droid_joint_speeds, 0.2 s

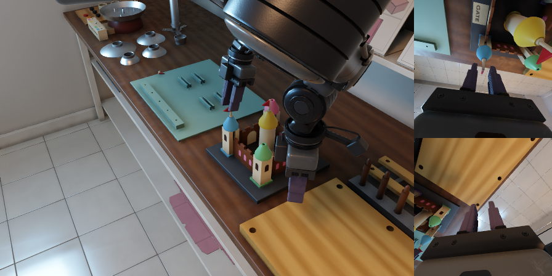R joints 83 69 -122 123 -58 -22 -20, 300 -340 221, 0 0 -100, -38 -93 0, 27. L joints 67 20 -108 108 -67 -15 16, 255 37 186, -22 -9 -97, 36 -93 1, 27. Torso joints 706. Base. Camera 67 -816 748, 11 78 -61, 98 -17 -4

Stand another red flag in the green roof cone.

[0.00, 0.00, 0.00, 0.00, 0.00, 0.00, 0.00, 0.71, 0.09, 0.15, 0.05, 0.21, -0.08, 0.03, 0.06, 0.68, 0.000, 0.000, 0.000, 0.00]
